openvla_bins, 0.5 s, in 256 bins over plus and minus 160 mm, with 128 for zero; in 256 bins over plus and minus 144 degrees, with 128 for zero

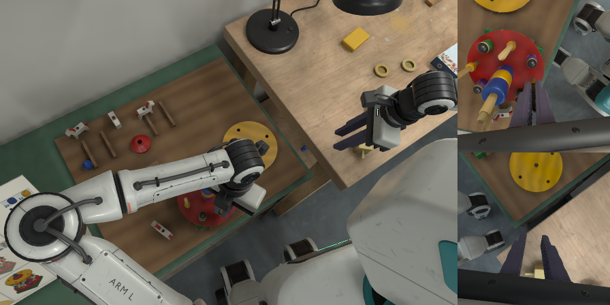R 280 -33 799, -32 28 91, 21 -91 35, 28. L -16 138 766, -15 48 86, 86 49 -12, 7. Base. Camera 871, 7 -34 -94

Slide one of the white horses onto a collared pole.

128 128 128 128 128 128 57 129 123 113 128 128 128 34 128 128 128
